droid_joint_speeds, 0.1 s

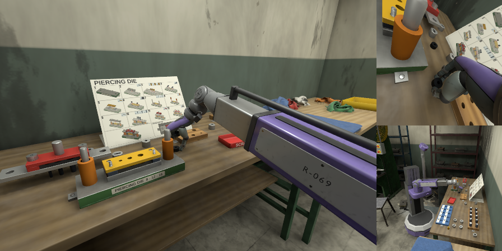R joints -38 100 124 28 -75 -50, 509 480 14, 1 0 -100, 5 100 0, 20, tips 15 29 121, 24 65 123, 6 64 123, -8 29 64, -17 31 57. Torso joints 471. Base. Camera -104 337 323, 93 14 -33, 15 -99 0

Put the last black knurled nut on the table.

[-0.01, 0.01, 0.011, 0.00, -0.01, 0.01, 0.77, -0.010, -0.011, 0.000, 0.000, 0.012, 0.000, 0.000, 0.000, 0.000, -0.009, 0.000, -0.010, -0.012, -0.001, -0.011, -0.001, 0.000, 0.000, 0.00]
